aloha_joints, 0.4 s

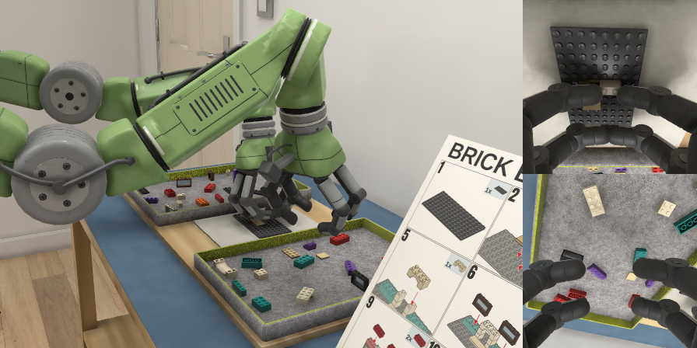R joints 9 -14 65 71 64 -142 -64, 521 -230 113, 22 10 -97, -42 91 0, 35, tips 18 -26 131, 18 25 130, -18 25 130, -18 -25 130. L joints -17 10 52 38 52 -117 -122, 563 -8 27, 1 -23 -97, 100 0 1, 10, tips 18 12 130, 18 -14 130, -18 -5 129, -18 5 129. Torso joints 682. Base. Camera 113 -865 425, 43 85 -31, 89 -45 1
[-0.297, 0.178, 0.907, 0.658, 0.907, -2.046, -2.129, 0.08, 0.018, 0.012, 0.130, 0.018, -0.014, 0.130, -0.018, -0.005, 0.129, -0.018, 0.005, 0.129, 0.149, -0.250, 1.135, 1.245, 1.115, -2.482, -1.122, 0.28, 0.018, -0.026, 0.131, 0.018, 0.025, 0.130, -0.018, 0.025, 0.130, -0.018, -0.025, 0.130, 0.682, 0.000, 0.000, 0.000]

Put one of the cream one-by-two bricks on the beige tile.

[-0.292, 0.169, 0.914, 0.661, 0.919, -2.051, -2.130, 0.11, 0.018, 0.016, 0.129, 0.018, -0.015, 0.129, -0.018, -0.008, 0.130, -0.018, 0.008, 0.129, 0.150, -0.257, 1.140, 1.248, 1.118, -2.486, -1.120, 0.28, 0.018, -0.026, 0.131, 0.018, 0.025, 0.131, -0.018, 0.025, 0.131, -0.018, -0.025, 0.131, 0.682, 0.000, 0.000, 0.000]
